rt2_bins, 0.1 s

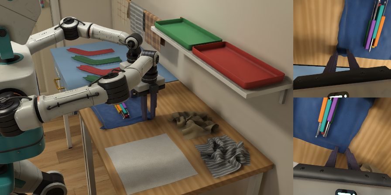R 563 -67 796, 0 0 -100, 98 21 0, 31. L 578 131 796, 0 0 -100, -98 -21 0, 34. Base. Camera 96 -1138 1554, 34 80 -50, 92 -39 0

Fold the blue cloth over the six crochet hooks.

0 128 128 127 128 128 128 193 128 128 126 128 128 128 188 128 128 128
